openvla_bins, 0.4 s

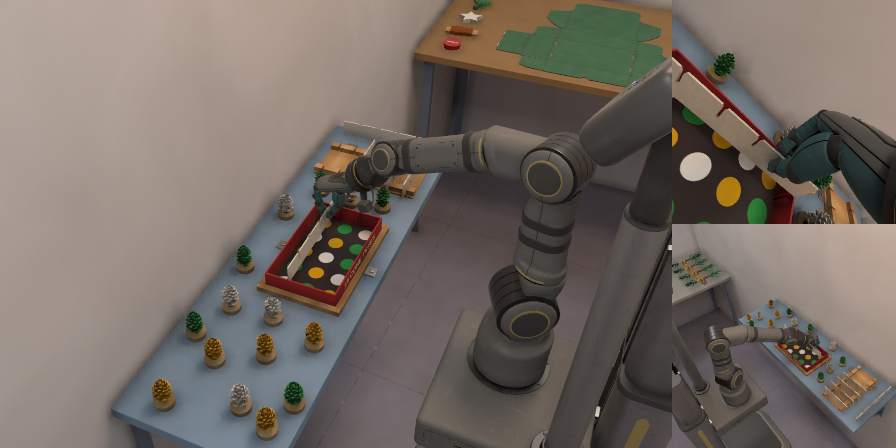R -19 -23 1402, -11 69 72, -88 -40 24, 0, tips 13 33 104, 18 43 105, 3 45 105. Base. Camera 966, 0 -76 -65

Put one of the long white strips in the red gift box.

128 133 132 121 125 132 1 128 128 128 128 128 128 128 128 128 128 128 128
